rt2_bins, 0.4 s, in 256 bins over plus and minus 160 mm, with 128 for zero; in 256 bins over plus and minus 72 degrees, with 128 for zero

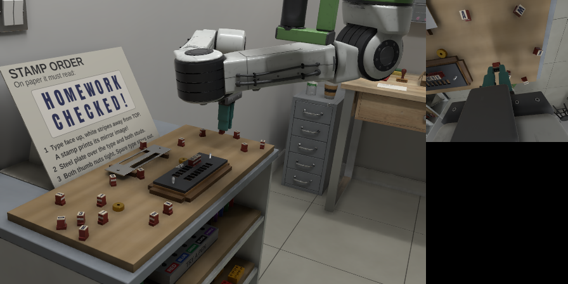R 680 -58 94, 0 0 -100, 3 -100 0, 13. Base. Camera 184 1010 487, 41 -84 -35, -88 -47 7

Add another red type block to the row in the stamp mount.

0 129 200 131 127 128 63 255 128 128 128
